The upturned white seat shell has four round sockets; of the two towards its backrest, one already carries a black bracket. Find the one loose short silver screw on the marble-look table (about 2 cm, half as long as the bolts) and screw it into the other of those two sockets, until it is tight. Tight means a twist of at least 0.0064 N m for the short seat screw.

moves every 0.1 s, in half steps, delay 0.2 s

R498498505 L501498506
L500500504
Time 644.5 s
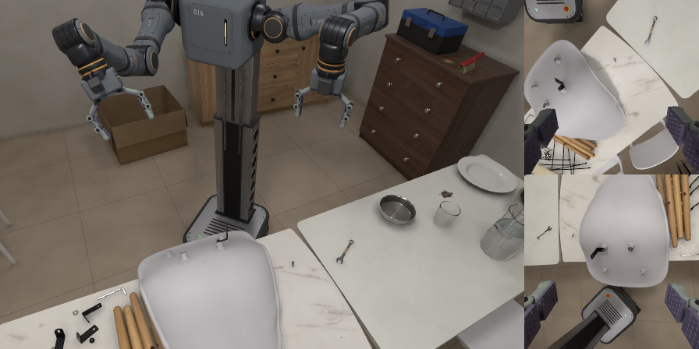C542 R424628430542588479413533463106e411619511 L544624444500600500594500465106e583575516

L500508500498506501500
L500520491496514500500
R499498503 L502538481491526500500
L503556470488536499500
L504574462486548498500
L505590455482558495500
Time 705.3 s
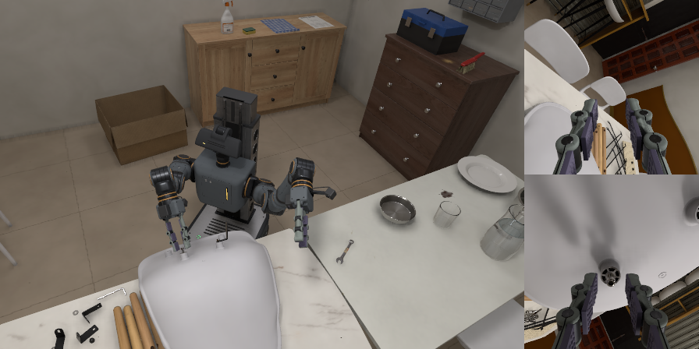C542 R446735422532568434591460503030e420754516 L536688396493525403458412480030e525746484

R499498503457408590500
R499498503457408590500
R497498504457408590500
R497500504458408592500
R499500503458408592500
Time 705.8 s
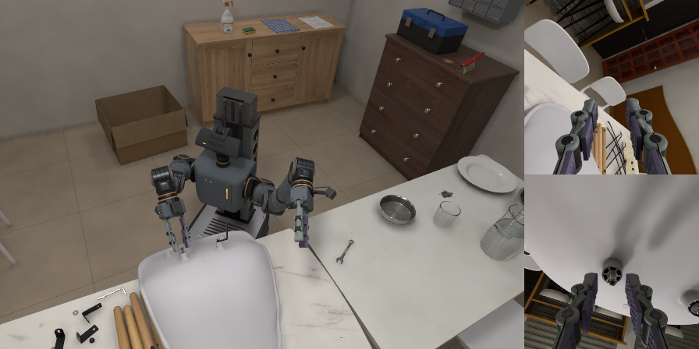C542 R446735422532568434568532566030e420754516 L536688396493525403458412480030e525746484

R499500503459408591500
R500498504459408589500
R500496504457408590500
R497496504457408590500
R499498503458408592500
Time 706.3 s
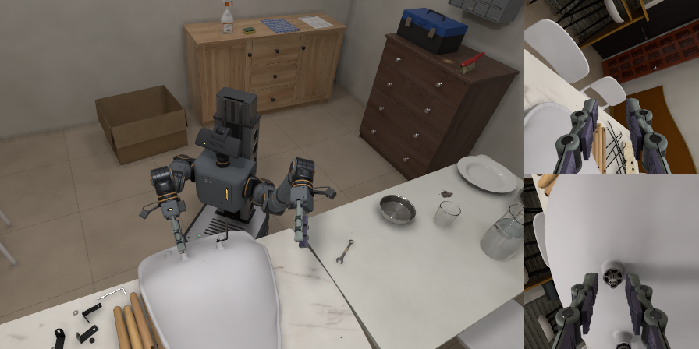C542 R446735422532568434478573565030e420754516 L536688396493525403458412480030e525746484

R499498503458408592500
R500498504459412586500
R499498503471438559500
R499500503485468529500
hold
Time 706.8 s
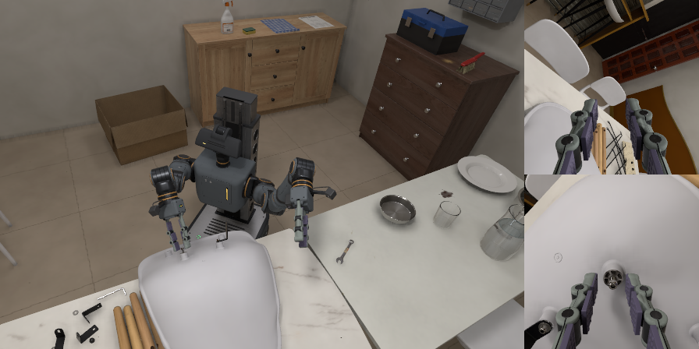C542 R446735422532568434410543502030e420754517 L536688396493525403458412480030e525746484

hold
hold
R498498505500500500478
R496498506502506495500
R498498505514532469500
R499500503527560440500
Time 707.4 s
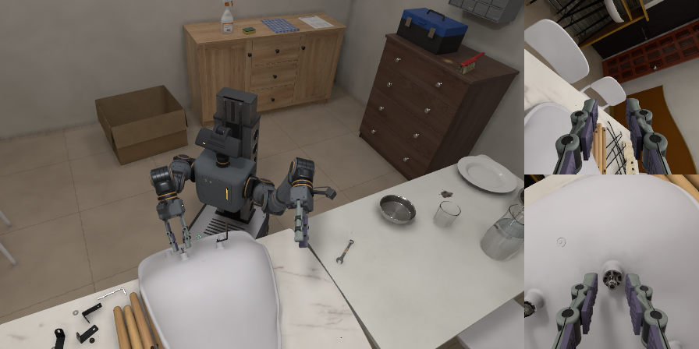C542 R446735422532568434406531486030e420754516 L536688396493525403458412480030e525746484

R499500503537582420500
R499500503541590411500
R501500502543592410500
R501498502543592410497
R501498502541592409500
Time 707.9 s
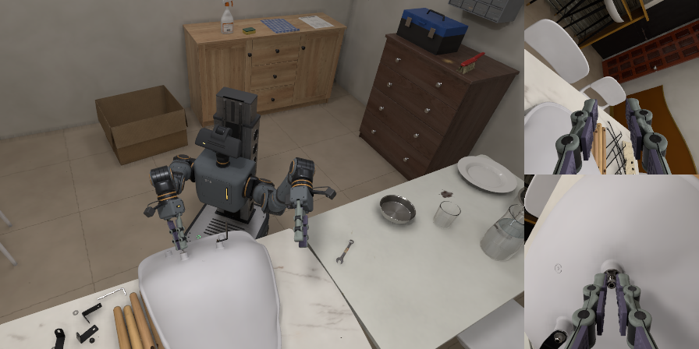C542 R446735422532568434438568539009e420755516 L536688396493525403458412480030e525746484

R502498504541592409500
R501498502541592409500
R501498502541592409500
R501496502541592409500
R503496501541592409500
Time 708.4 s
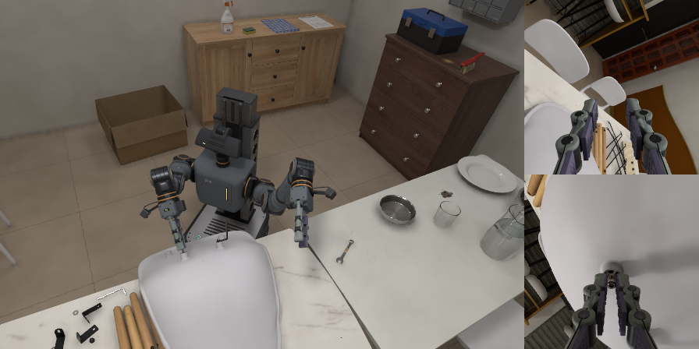C542 R446735423532568434528559575009e420755516 L536688396493525403458412480030e525746484

R503496501541592409500
R500496500541592409500
R500496500541592409500
R500496500541592409500
R500496500541594409500
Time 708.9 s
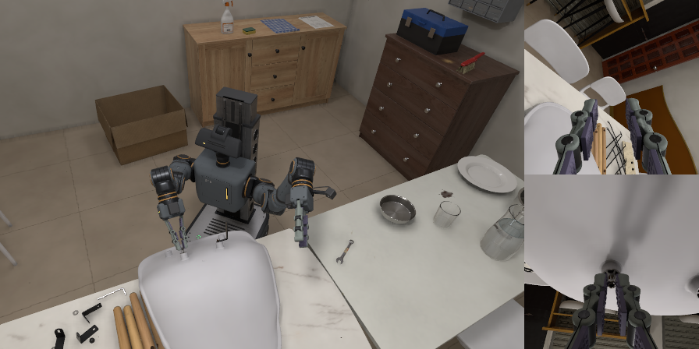C542 R446735423532569434592494539009e420754516 L536688396493525403458412480030e525746484

R500496500541594409500
R498498501541594409500
R498498501540592408500
R498498501540592408500
R498498501541592409500
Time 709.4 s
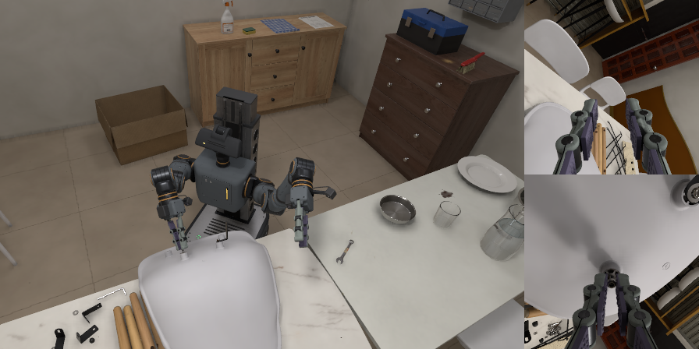C542 R446735423532569435567435464009e420754516 L536688396493525403458412480030e525746484

R498498501541592409500
R498498501541594409500
R498498501541594409500
R498498501542592408500
R498498501542592408500
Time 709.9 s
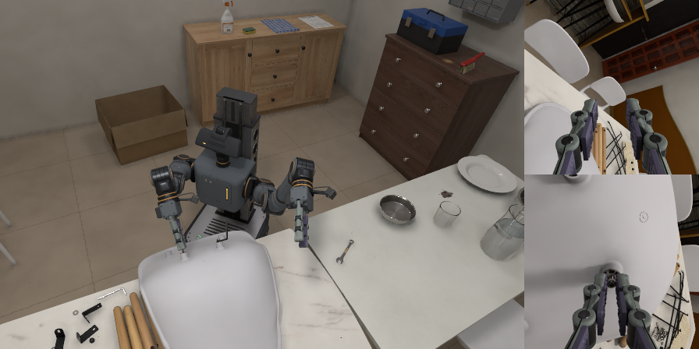C542 R446735422532568434486435426009e420755516 L536688396493525403458412480030e525746484

R498498501539588415500
R498498501527562440500
R499498503514532469500
hold
hold
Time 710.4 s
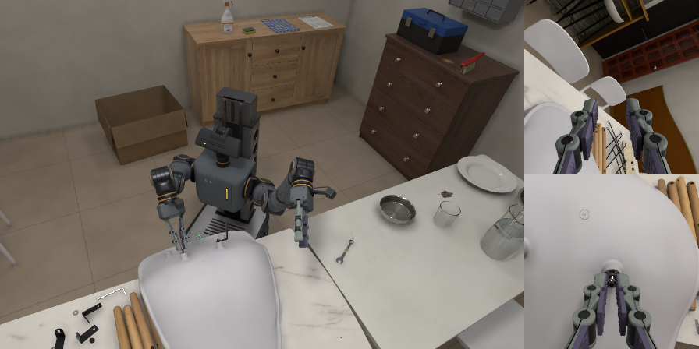C542 R446735422532568434416489448009e420755516 L536688396493525403458412480030e525746484

hold
R499498503498500501507
hold
hold
hold
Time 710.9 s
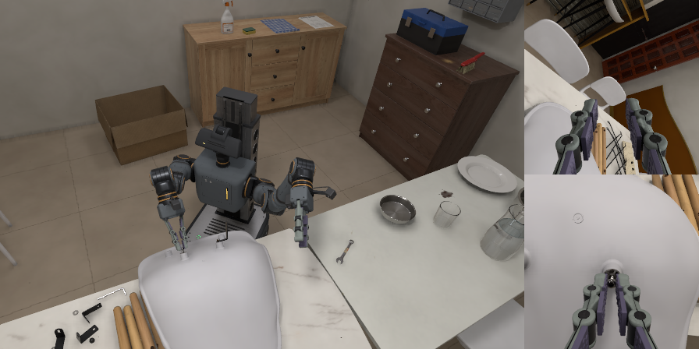C542 R446735422532568434413494451011e420755516 L536688396493525403458412480030e525746484

R499498503498494505514
R499498503486468531500
R499498503473440560500
R497500504463418580500
R499498503458410587500
